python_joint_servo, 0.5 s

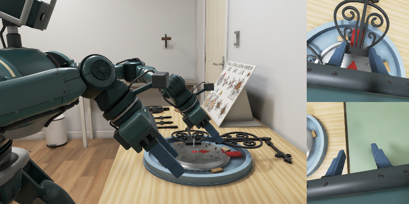R joints 76 82 -66 125 -111 68 41, 472 -335 945, 64 6 -77, 8 -100 0, 59. L joints 90 9 -96 76 -127 71 75, 628 -12 874, 64 -1 -77, -1 -100 0, 51. Torso joints 287. Base. Camera 443 -776 1148, -1 98 -20, 100 1 -3
right.servo_j([1.325, 1.439, -1.154, 2.190, -1.933, 1.184, 0.720])
right.gripper.move(0.059)
left.servo_j([1.573, 0.153, -1.667, 1.324, -2.217, 1.238, 1.307])
left.gripper.move(0.051)
torso.move(0.287)
base.move(0.000, 0.000, 0.000)

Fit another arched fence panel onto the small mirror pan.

left.servo_j([1.531, 0.149, -1.692, 1.319, -2.268, 1.206, 1.339])
left.gripper.move(0.041)
